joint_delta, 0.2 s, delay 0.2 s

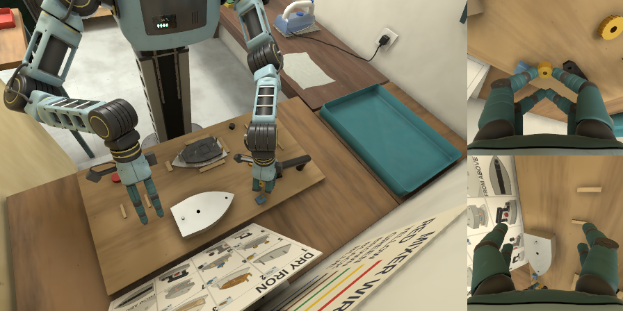R joints 30 45 -28 112 -140 92 34, 534 -269 934, 43 -3 -90, -90 -2 -43, 112, tips 19 -64 131, 19 64 131, -19 64 131, -19 -64 131. L joints 59 -1 -54 49 -153 90 168, 616 72 860, 23 18 -96, -64 77 0, 17, tips 19 16 130, 19 -17 131, -19 -5 127, -19 7 128. Torso joints 710. Base. Camera 803 -249 1507, -42 36 -83, 49 86 13

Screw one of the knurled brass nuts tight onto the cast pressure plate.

R500500500501500500500499t500500500i500500500m500500500r500500500 L454553491676512569501485t500487495i500520492m500508496r500492496 B500500500
